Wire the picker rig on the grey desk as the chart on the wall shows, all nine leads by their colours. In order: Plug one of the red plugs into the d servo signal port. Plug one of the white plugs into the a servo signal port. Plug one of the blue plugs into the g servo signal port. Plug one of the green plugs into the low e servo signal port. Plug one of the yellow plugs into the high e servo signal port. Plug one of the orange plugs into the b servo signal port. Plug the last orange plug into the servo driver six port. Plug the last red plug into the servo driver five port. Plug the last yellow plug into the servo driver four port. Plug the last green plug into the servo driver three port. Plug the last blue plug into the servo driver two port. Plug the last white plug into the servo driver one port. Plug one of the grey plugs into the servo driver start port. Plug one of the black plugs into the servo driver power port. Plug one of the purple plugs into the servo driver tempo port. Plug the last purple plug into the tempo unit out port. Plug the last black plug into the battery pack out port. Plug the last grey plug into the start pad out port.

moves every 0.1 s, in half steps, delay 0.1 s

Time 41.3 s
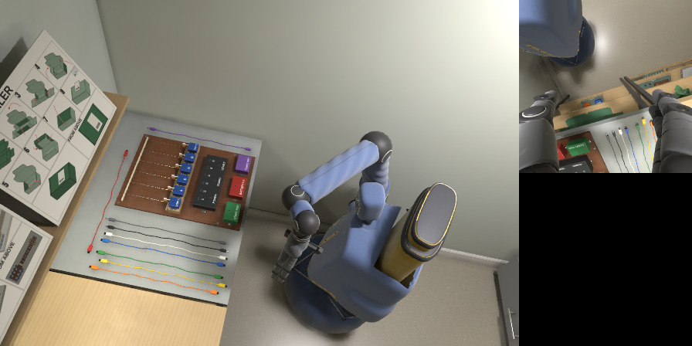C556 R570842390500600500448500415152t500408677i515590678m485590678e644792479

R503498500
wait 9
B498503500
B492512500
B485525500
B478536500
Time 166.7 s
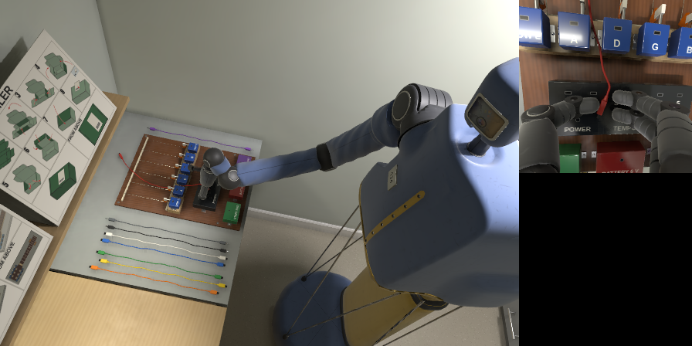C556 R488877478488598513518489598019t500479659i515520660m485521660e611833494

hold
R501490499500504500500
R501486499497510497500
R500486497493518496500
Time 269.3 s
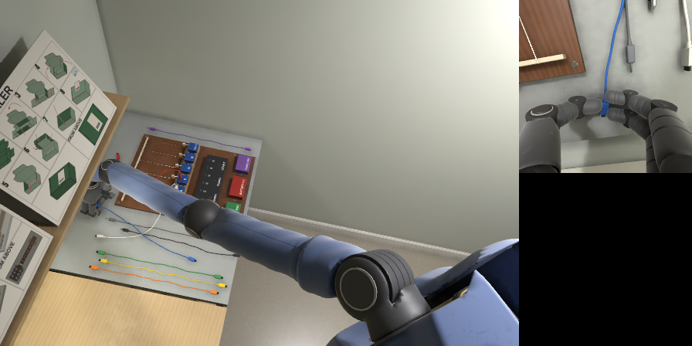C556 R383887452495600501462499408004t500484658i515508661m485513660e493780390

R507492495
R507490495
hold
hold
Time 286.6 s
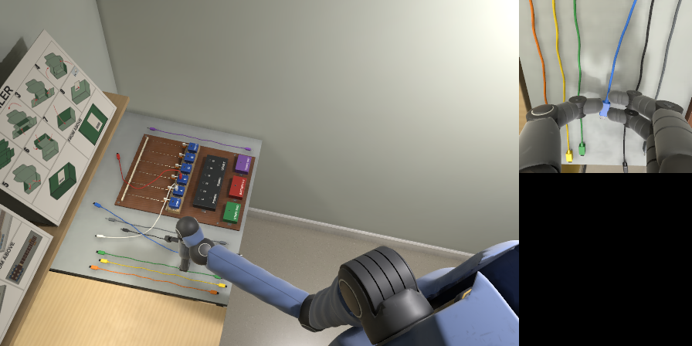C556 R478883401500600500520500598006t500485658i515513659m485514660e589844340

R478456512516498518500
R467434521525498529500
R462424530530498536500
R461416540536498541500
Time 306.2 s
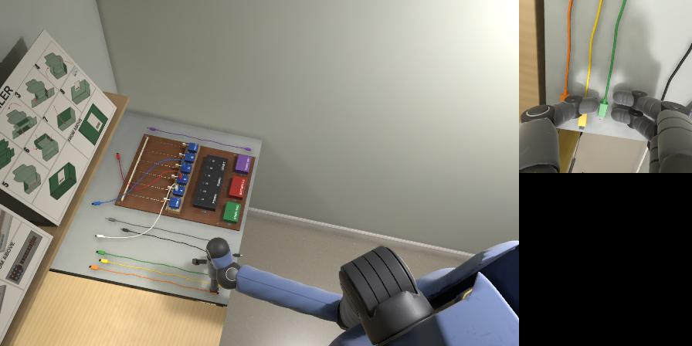C556 R504888385500600500505500600015t500480659i515518660m485518660e619841340

R501502499t500504500i500495500m500495500
R501502499t500503500i500495500m500495500
Rt500498500i500495500m500499500
Ri500495500m500501500
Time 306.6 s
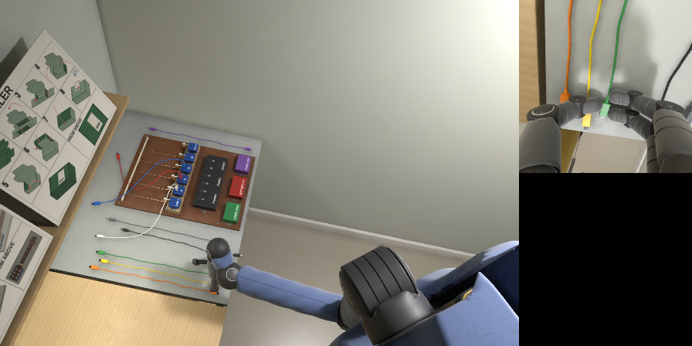C556 R504888385500600500505500600007t500484659i515513660m485514660e619841340

Ri500495500
R503502497i500495500
Rt500501500i500500499m500499500
Rt500504499i500499499m500497499
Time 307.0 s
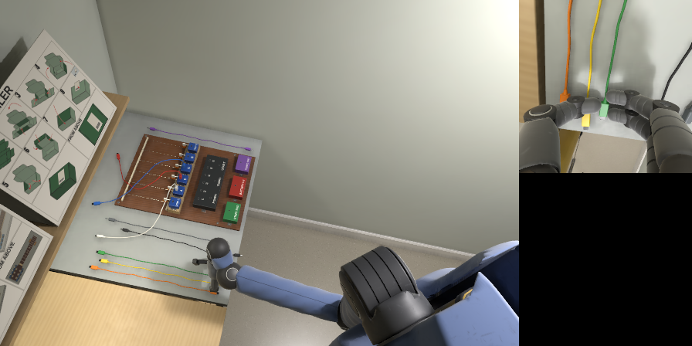C556 R504888385500600500505500600007t500482658i515509660m485514660e619841340

R501498499t500506498i500498498m500496498
R501494499
R501488499i500497499m500496499
R501480499t500503499m500497499
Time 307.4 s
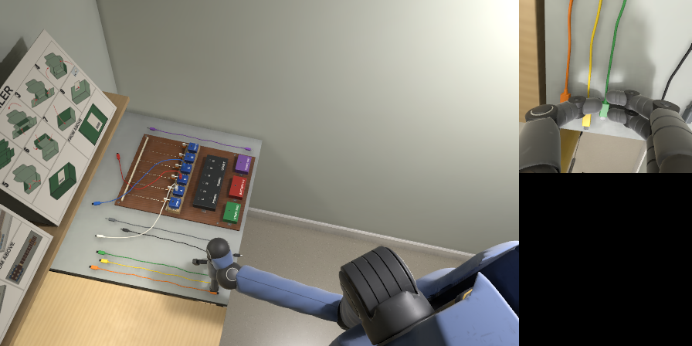C556 R504888385500600500505500600005t500484658i515510660m485514660e620840341

R501476499
R501476499
R501484499m500496499
hold
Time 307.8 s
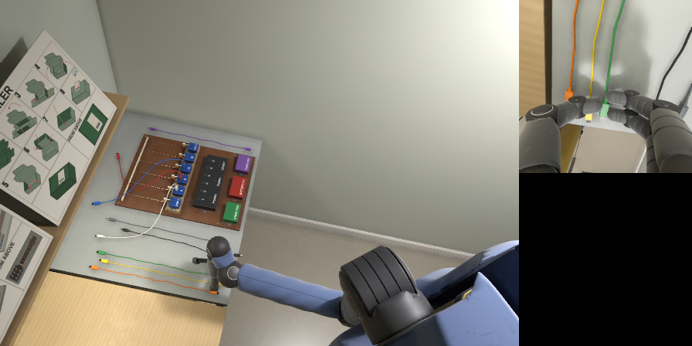C556 R504884385500600500505500600005t500484658i515510660m485514660e620840344

hold
R493474505502500504500
R483448512503500508500
R474426522506502514500
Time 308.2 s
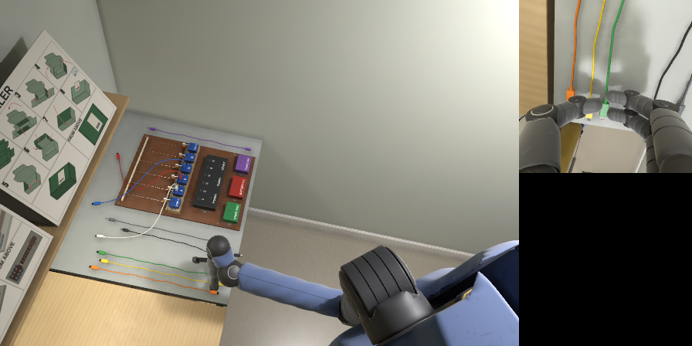C556 R504882385499600500505500600005t500484659i515510660m485513661e620840344

R465416533506502517500
R455408546508502518500
R447408557509502517500t500504498m500496498e446500540
R442412563509502517500t500505498i500496498e437500548
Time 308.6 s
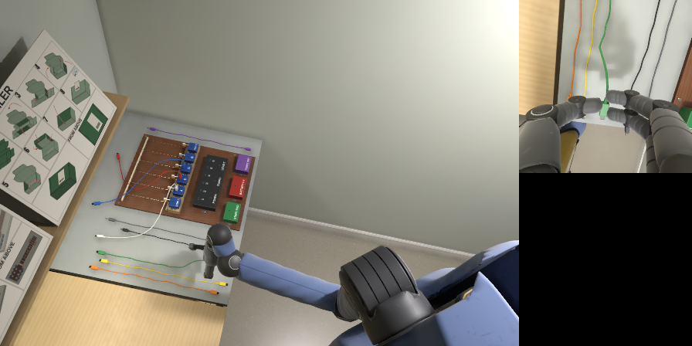C556 R494862394486599506507495600005t500484659i515510660m485513661e613840351

R441420570509502514500m500495498e430498547
R439428577510502512500e425496545
R437434583510504509500e423492551
R438442587513506507500t500505497i500495498e423488554
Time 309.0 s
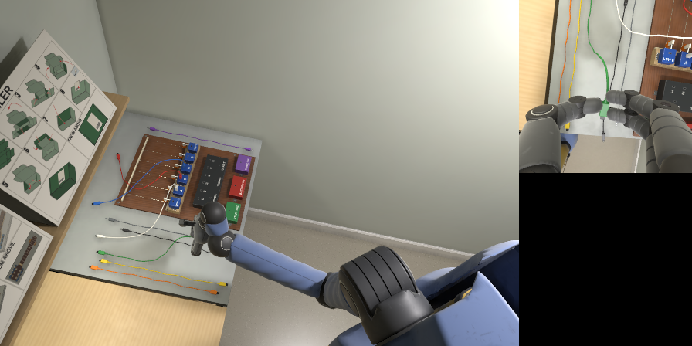C556 R481846410477596513509489599005t500484659i515510660m485513661e598838362

R437450592513506504500e424482558
R439458596514506502500e426476560
R439464599513508501500e427472561
R439470602515508498500
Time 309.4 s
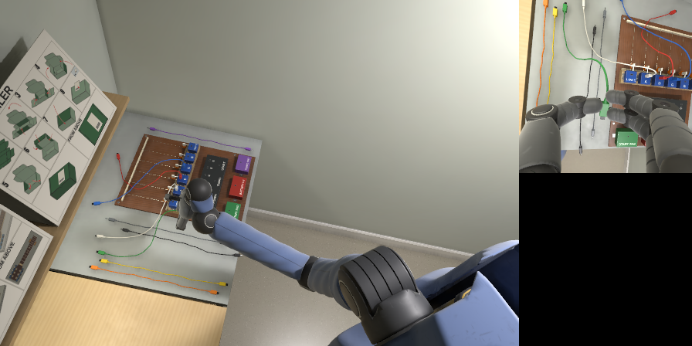C556 R467837430476595522514481597005t500484659i515509660m485513661e583833376

R438476603515508495500
R440482603515510495500
R442486604517510494500
R443490606518512492500
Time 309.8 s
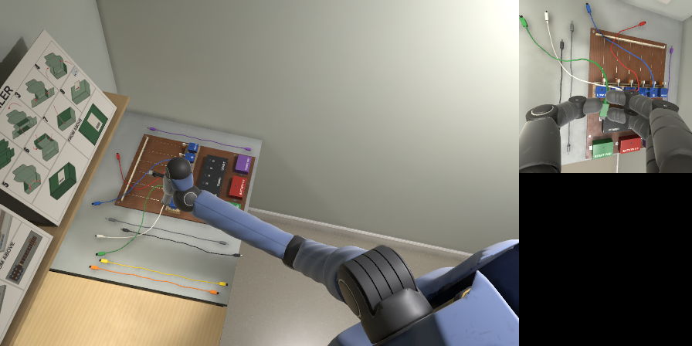C556 R453833453482593532519471594004t500484659i515509660m485513661e569824391

R445492607518512492500
R446498608519512491500
R445504607521514489500t500503499i500498499m500496498
R445508601524514492500t500502500i500498500
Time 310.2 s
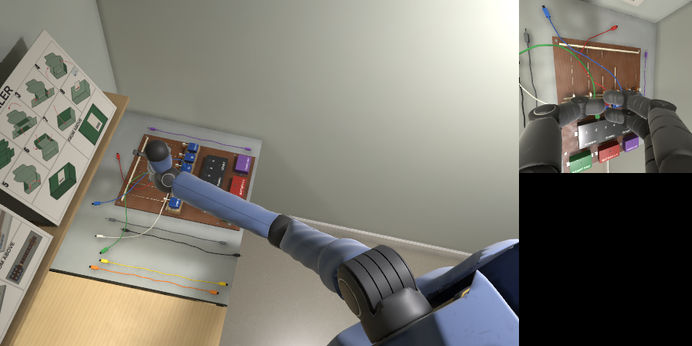C556 R441832477493589545525458587000t500489656i515505658m485509659e554811404

R467506562517510496500
Rt500502500i500498500m500498500
R506496497
Rt500502500
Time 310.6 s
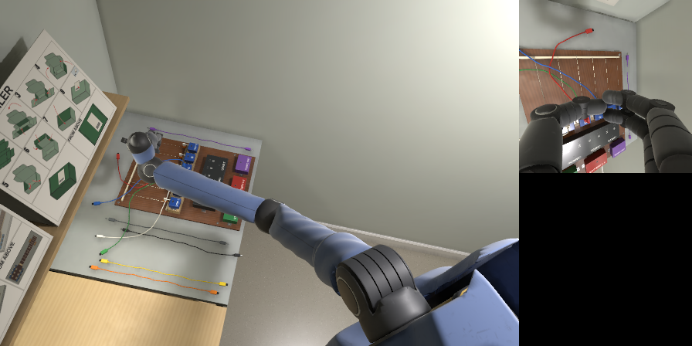C556 R435834488499585552529450582000t500490656i515504659m485507658e550807408

Rm500499500
Rt500499501i500501500m500501501
R500498492499502501500
R492498471497512503500t500495501i500506501m500505501
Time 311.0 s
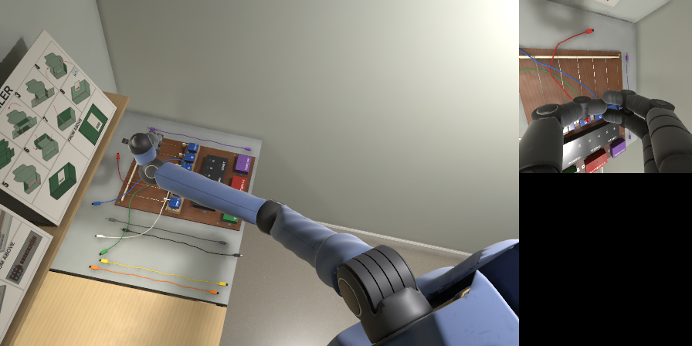C556 R435834488498585552529450582000t500490657i515505659m485506659e549807407

R482500446495524506500t500491502i500511501m500510501
R470502423491534510500t500489501i500514501m500512501
R462506408486542512500
R459512397485550511500m500505500
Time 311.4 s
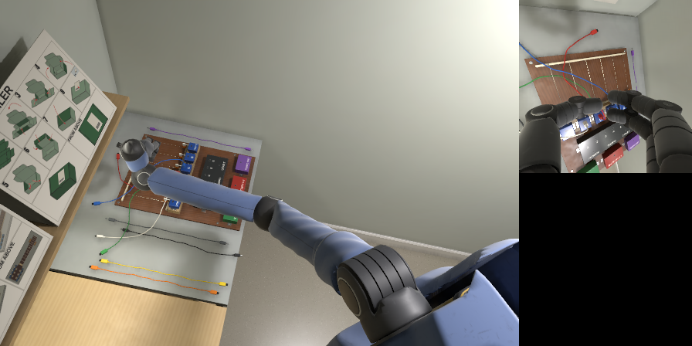C556 R430835475503588548547456577013t500481659i515517660m485517660e543802410

R456516394485554511500
R456520397485556511500
R456522400483558512500e427506446
R458524401483558512500e436532422
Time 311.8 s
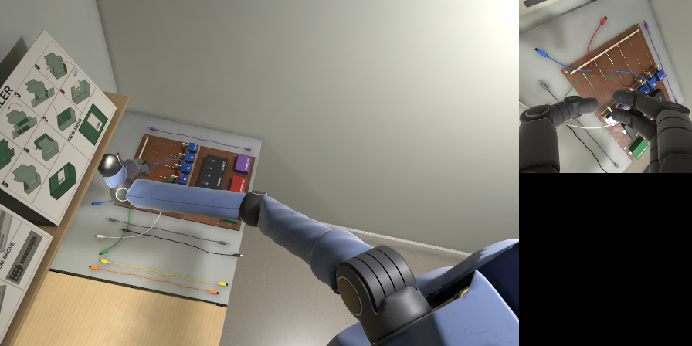C556 R420840453513592537576467556019t500478658i515520660m485520660e530798407

R459528403483556509500e442546403
R460532408485554508500e441542399
R460536411486556509500e441532405
R460542414488556510500e440518415
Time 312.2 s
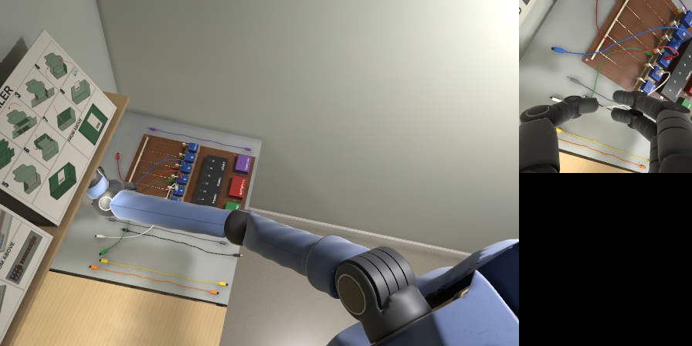C556 R411848433518596519595477522019t500478658i515520660m485520660e519806389

R461546418488556510500e442508422
R462552424488556510500
R466558428492556512500
R469562436495556514500
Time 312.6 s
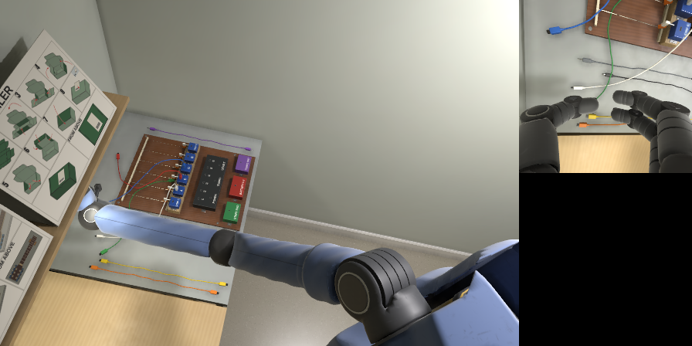C556 R402859416516599503597484483019t500478658i515520660m485520660e510808373

R477564446499554516500
R486562457504546517500
R493560469508538515500
R499554483508528512500
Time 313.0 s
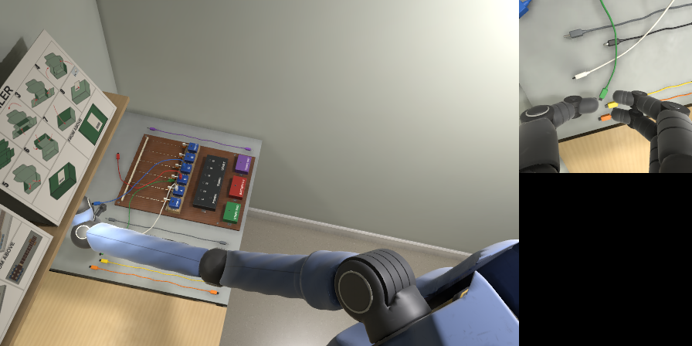C556 R397874405505600498585495448019t500478658i515520660m485520660e507813358

R501544493506518508500
R503528497
R503514500501502501500
hold
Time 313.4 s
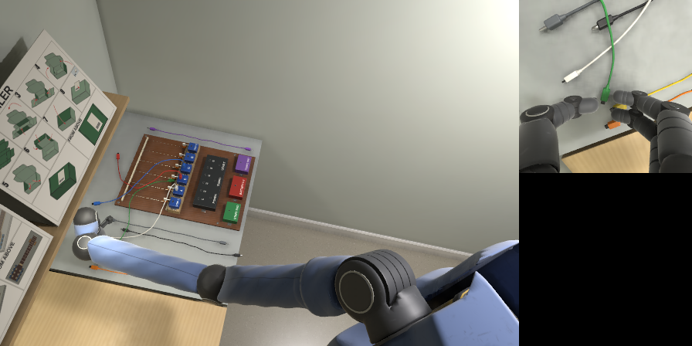C556 R396883403500600500579500438019t500478658i515520660m485520660e506814351

hold
hold
hold
hold
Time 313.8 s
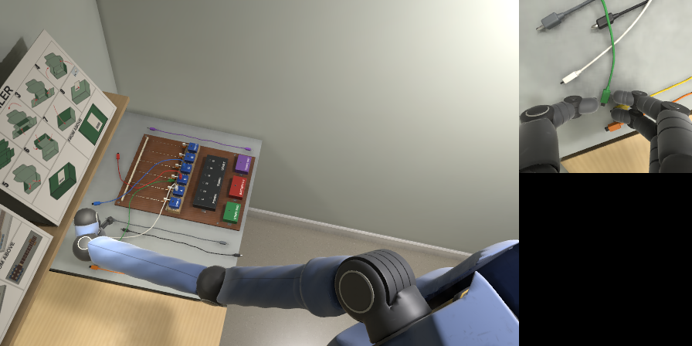C556 R396883403500600500579500438019t500478658i515520660m485520660e506815351

R504494501
R506494503
hold
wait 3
R506496503
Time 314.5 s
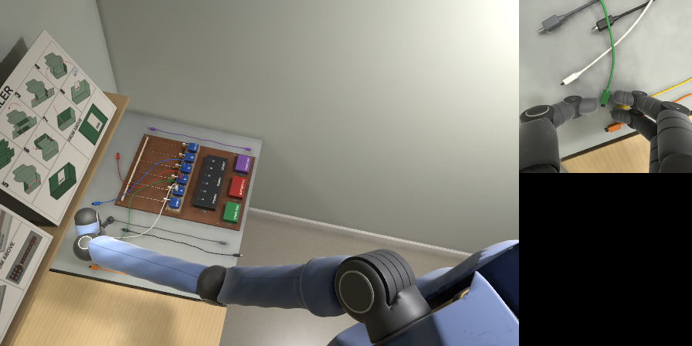C556 R396883404500600500579500438019t500478658i515520660m485520660e506815351

R509498505
R507500507500502500500
R507500507
R509498505
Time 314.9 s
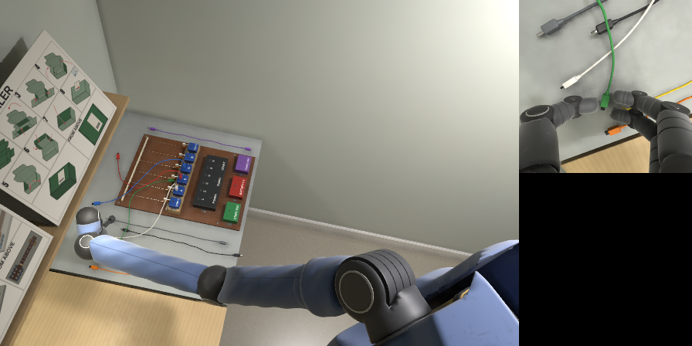C556 R397884405500600500578500438019t500478658i515520660m485520660e507815351

R509498505
R509498505
R507500507500502500500
R507500507
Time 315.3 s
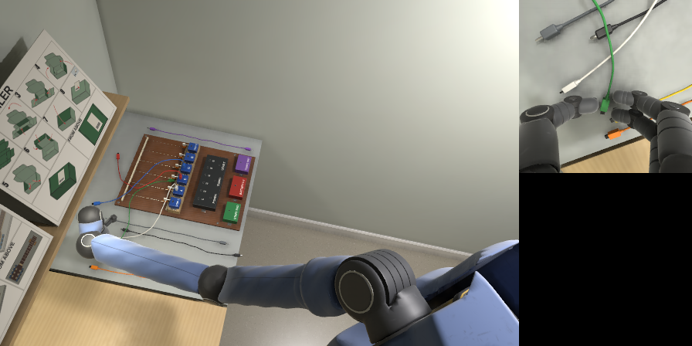C556 R399885407500600500578500437019t500478658i515520660m485520660e507815351

R507500504
R504500501
R503502497
R501502496
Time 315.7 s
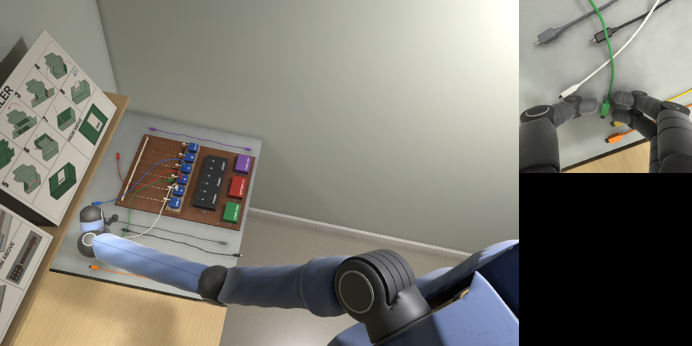C556 R399886407500600500578500437019t500478658i515520660m485520660e507815351

R501504496
R500502497
R500504497
R501502496
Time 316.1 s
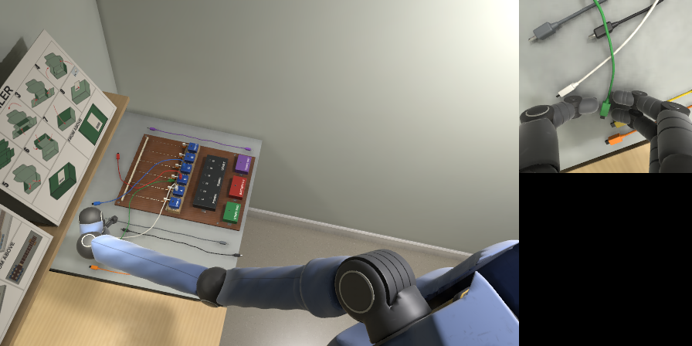C556 R398888406500600500578500437019t500478658i515520660m485520660e506815350

R501502496
R501502496
R504496498
Rt500500501
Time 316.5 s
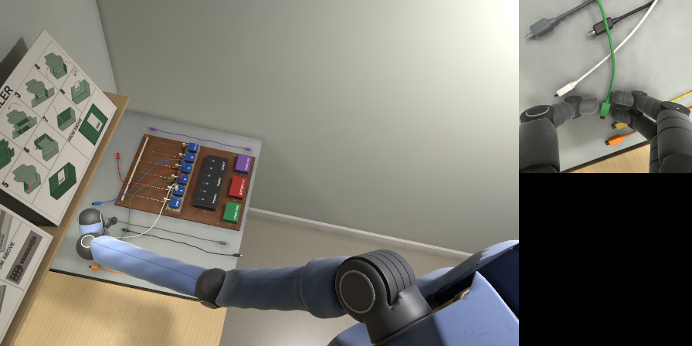C556 R398888406500600500578500437019t500478658i515520660m485520660e506815349

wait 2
R503496500
hold
Rt500504500i500496500m500496500
R503498503t500505500i500495500
R504500504i500495500m500495500
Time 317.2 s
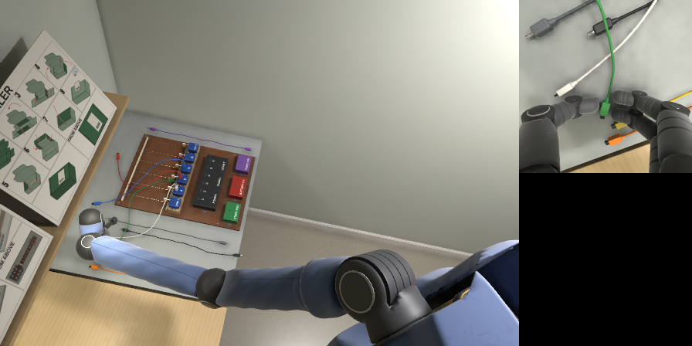C556 R398888406500600500578500437015t500481658i515518660m485518660e506815349

Rt500503500i500495500m500495500
Rt500503501i500495501
Rt500498500i500495500m500500501
Ri500495500m500501500
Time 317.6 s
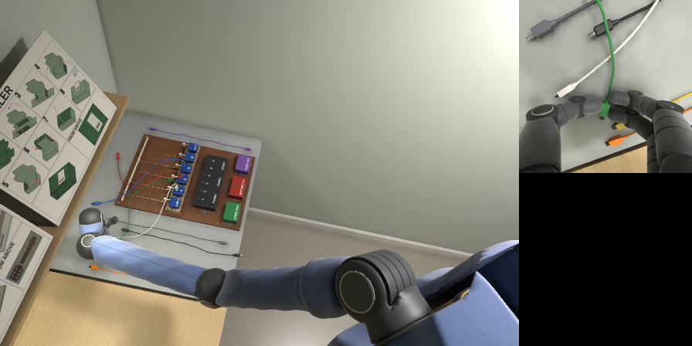C556 R398888406500600500578500437007t500484659i515513660m485514660e505815349

Ri500495500
Ri500495500
R503500500i500495501
Rt500502500i500500499m500499500
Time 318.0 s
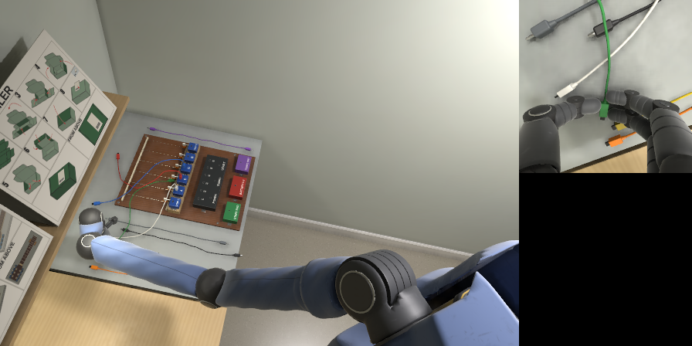C556 R398888406500600500578500437007t500482658i515508660m485514660e505815349

R503496500t500504499i500499499m500497499
R503492500t500506498i500498498m500496498
R503484500
R503478500t500504499i500497499m500497499
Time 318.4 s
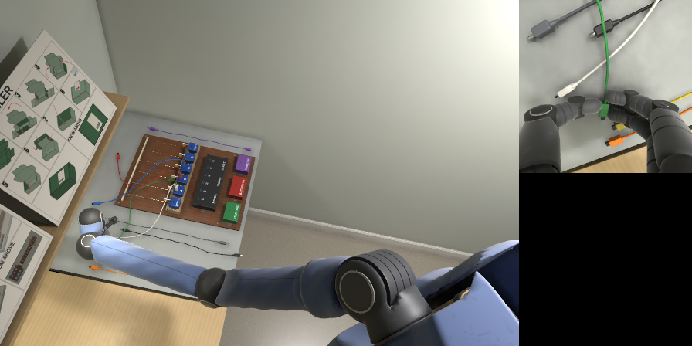C556 R398888406500600500578500437005t500484658i515509660m485514659e506815349

R506474500t500503499i500498499
R506474500
R503482500i500497499
R501490499
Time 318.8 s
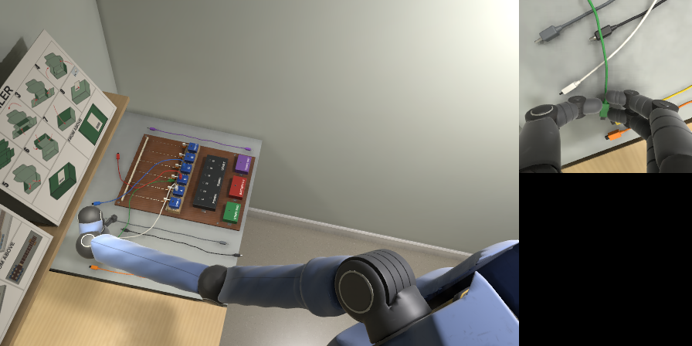C556 R398884406500600500578500437005t500484658i515509660m485514660e507815352

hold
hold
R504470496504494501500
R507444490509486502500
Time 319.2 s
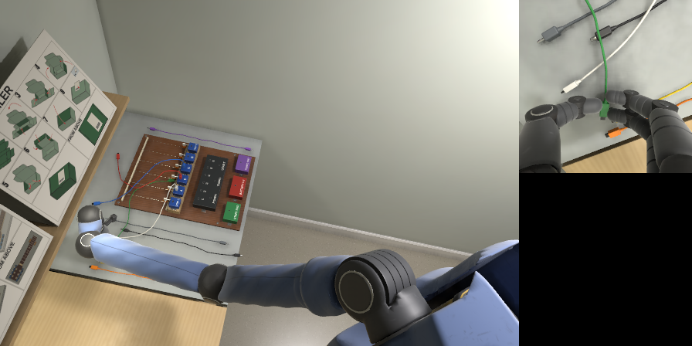C556 R398883406500600500578500437005t500484658i515509660m485514660e508815353

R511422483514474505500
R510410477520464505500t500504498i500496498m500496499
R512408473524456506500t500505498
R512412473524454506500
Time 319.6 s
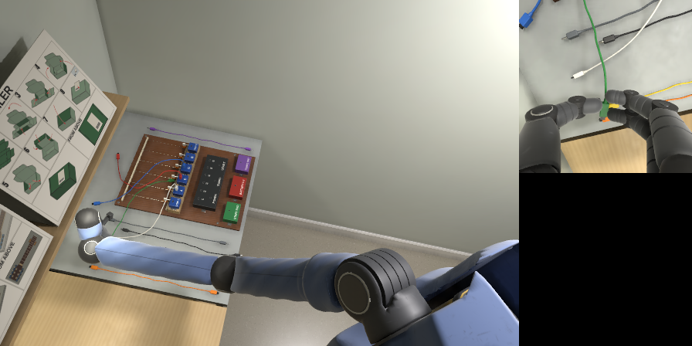C556 R399867402496599513589510456003t500485658i515508660m485513660e520818368

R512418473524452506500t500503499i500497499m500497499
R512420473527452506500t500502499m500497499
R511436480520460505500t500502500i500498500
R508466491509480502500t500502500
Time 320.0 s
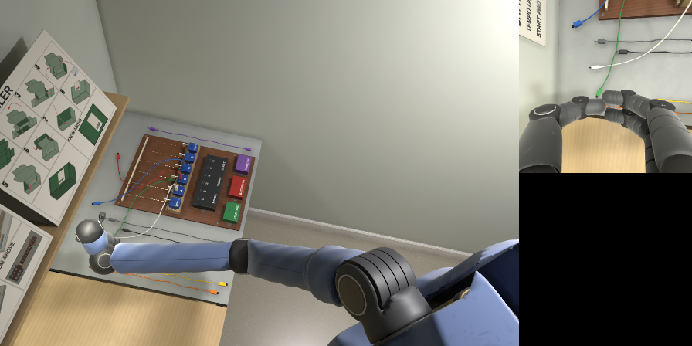C556 R401850396484594529598519491000t500489656i515504658m485509658e530817381

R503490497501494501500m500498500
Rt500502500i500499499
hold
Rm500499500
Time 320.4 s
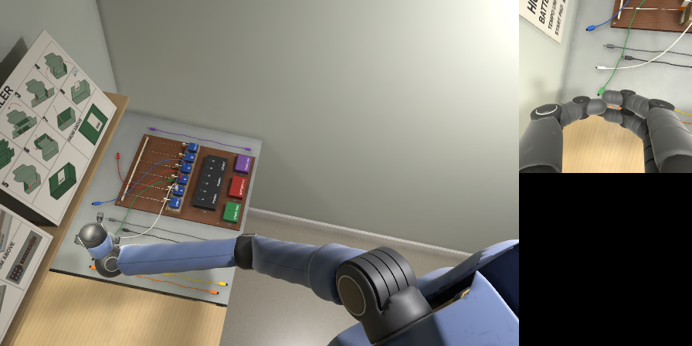C556 R401849396482594530598520497000t500491657i515504659m485507658e531817381

R503498500501498499500
R496510502501490493500t500497501i500504501m500504501
R489522503501480484500t500491502i500512501m500510501
R483528504503470479500t500488502i500515501m500513501
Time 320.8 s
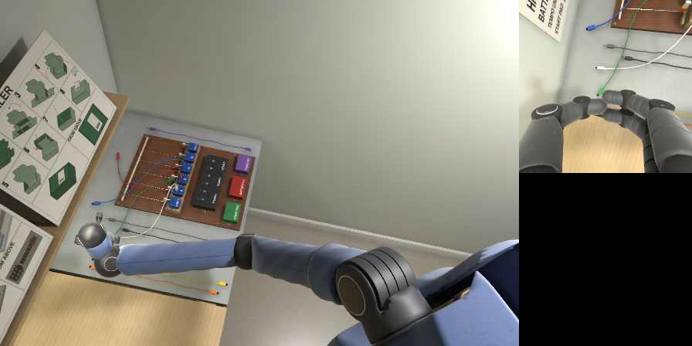C556 R400851396484594530599516502000t500489657i515506659m485508659e529818378

R483528506503462479500m500510501
R483532506499456480500
R485538508495452482500
R482542508488452481500
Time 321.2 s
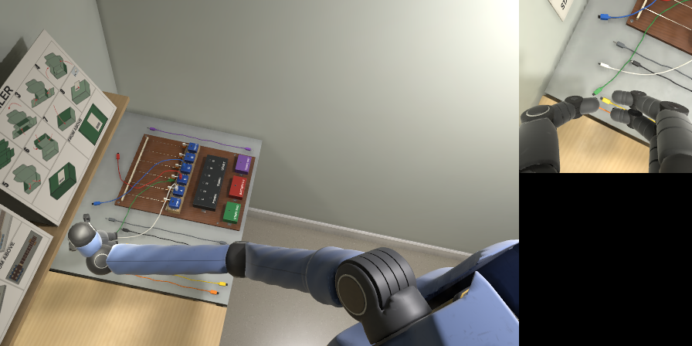C556 R396859398492596526595500531018t500479659i515519660m485520660e524819369

R482546508482454481500
R482546508479454481500
R486546506480456484500
R490540505478462488500
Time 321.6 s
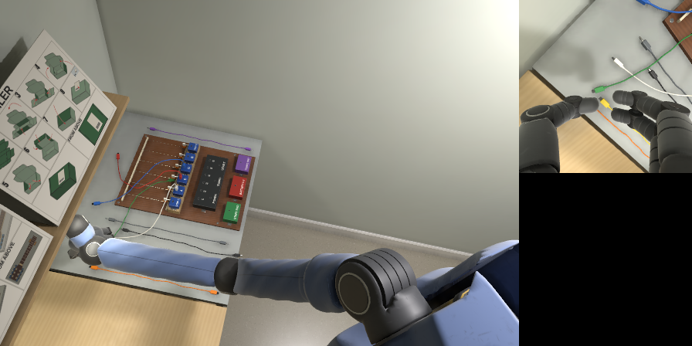C556 R392869400500599511578493562019t500478659i515520660m485520660e514818357

R494536503480468489500
R497528503483476492500
R500522503486484495500
R501514501489492498500
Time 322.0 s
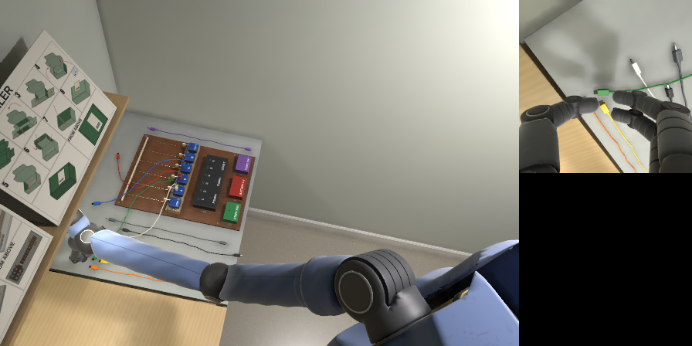C556 R391878400507600497563498578019t500478659i515520660m485520660e506814353

R501504499494496500500
hold
R503496500
R503496500500500500500
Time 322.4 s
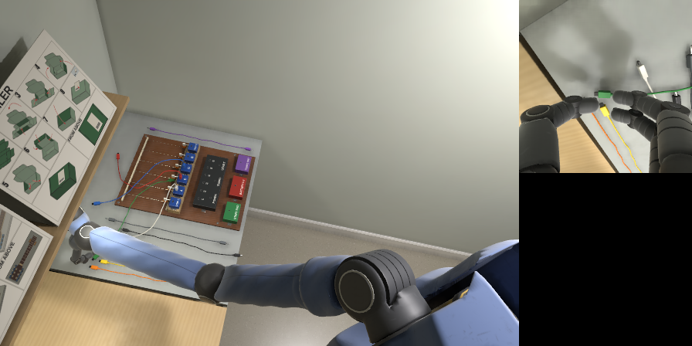C556 R390879400508599493560501580019t500478659i515520660m485520660e505813352

R503496500
R501496499
R500498497
R498502493
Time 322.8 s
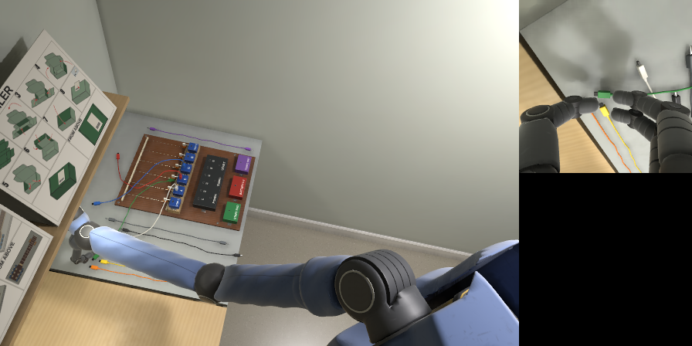C556 R390880400508599493560501580019t500478659i515520660m485520660e504813352

R498502493
R500502492
R500502492
R497504492501500499500
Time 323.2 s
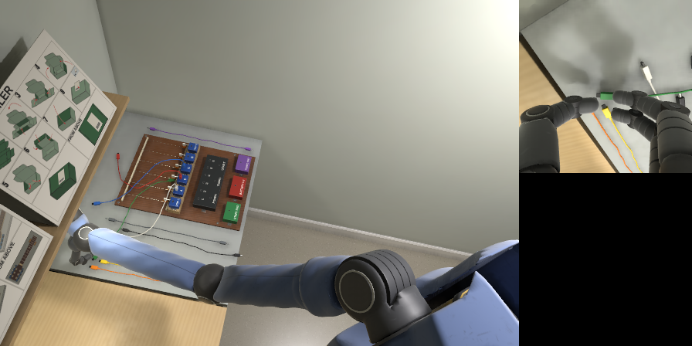C556 R390881399508599493560500580019t500478659i515520660m485520660e504813351

R497504492
R498502493
R498502493
R498502493
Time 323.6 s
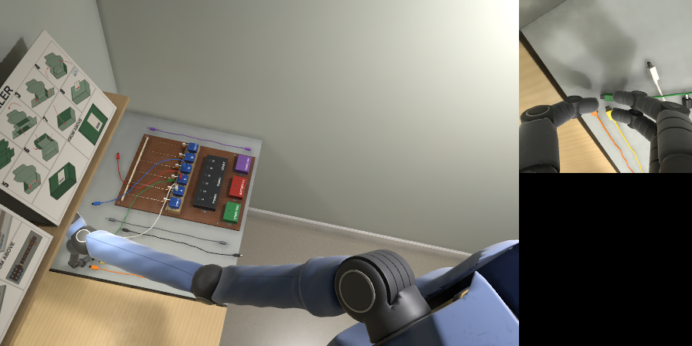C556 R388883397509599494560500580019t500478659i515520660m485520660e502812350

R500504492
R500504492
R501504496
R501504499
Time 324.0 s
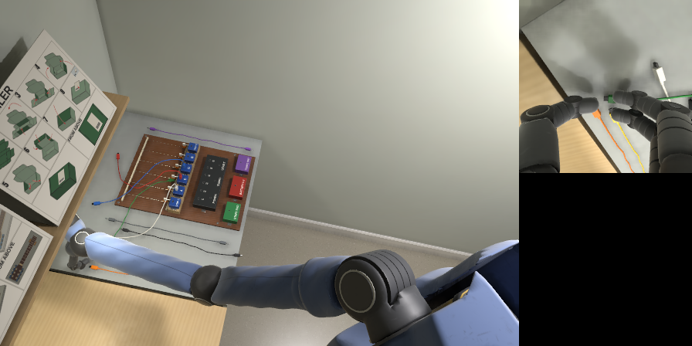C556 R388884396509599494560500580019t500478659i515520660m485520660e502811349

R503504500
R501504499
R503504500
R504504498
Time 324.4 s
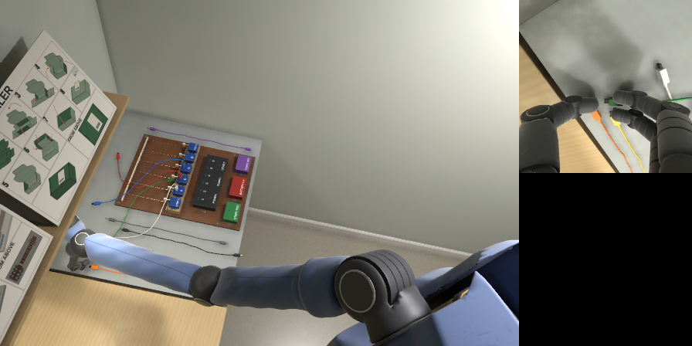C556 R387886396509599494560500580019t500478659i515520660m485520660e501811349

R504504498
R501506499
R503494500
hold
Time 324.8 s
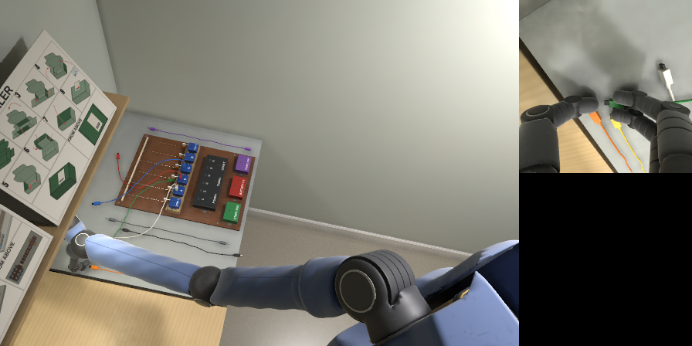C556 R388888396509599494560500580019t500478659i515520660m485520659e501811349

hold
hold
hold
hold
